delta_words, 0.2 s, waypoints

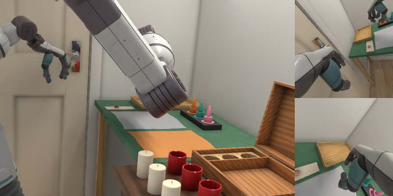R 46 281 1462, 3 100 2, 55 -3 83, 16, tips 24 33 133, 26 84 135, 8 54 93. L -376 269 1487, 8 99 12, -59 14 -79, 58, tips 22 -19 153, 30 -97 155, 6 -97 155. Base. Camera 1198, 2 22 98, 100 -8 0

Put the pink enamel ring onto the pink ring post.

R left 50 away 12 tipaway 0 open 1t500500500i500501500m500500500 L right 0 tipaway 0 open 1t500500500i500500500m500501500 B500500500
